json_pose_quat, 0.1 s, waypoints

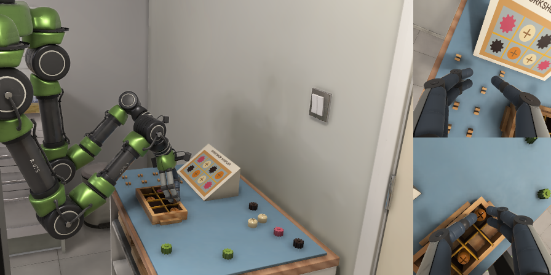R 498 3 81, 26 -27 -93, -32 -93 18, 16, tips 0 -18 145, 12 16 146, -12 16 147. L 469 315 100, 43 10 -89, 51 -85 15, 32, tips 0 25 145, 12 -24 146, -12 -24 147. Base. Camera 441 -1228 683, 11 94 -31, 99 -10 5
{"right": {"position": [0.498, 0.003, 0.081], "rotation": [0.114, 0.970, -0.149, 0.153], "gripper": 0.016, "thumb": [0.000, -0.018, 0.145], "index": [0.012, 0.016, 0.146], "middle": [-0.012, 0.016, 0.147]}, "left": {"position": [0.469, 0.315, 0.100], "rotation": [0.013, 0.933, 0.278, 0.229], "gripper": 0.032, "thumb": [0.000, 0.025, 0.145], "index": [0.012, -0.024, 0.146], "middle": [-0.012, -0.024, 0.147]}, "base": [0.000, 0.000, 0.000]}

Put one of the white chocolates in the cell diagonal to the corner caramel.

{"right": {"position": [0.497, 0.003, 0.085], "rotation": [0.054, 0.994, -0.065, 0.064], "gripper": 0.006, "thumb": [0.000, -0.012, 0.145], "index": [0.012, 0.010, 0.146], "middle": [-0.012, 0.011, 0.147]}, "left": {"position": [0.468, 0.314, 0.100], "rotation": [0.011, 0.933, 0.277, 0.230], "middle": [-0.012, -0.025, 0.147]}, "base": [0.000, -0.001, 0.000]}
